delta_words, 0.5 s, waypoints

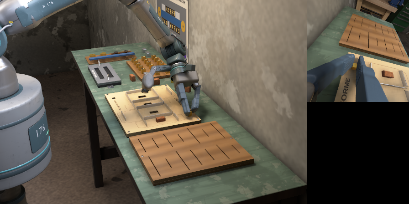R 100 630 1280, 17 64 -75, -96 -5 -26, 10. Base. Camera 651, -1 42 91, 100 3 0

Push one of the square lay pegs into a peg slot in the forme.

R left 1 down 5 tipaway 0 close 10 B500500500
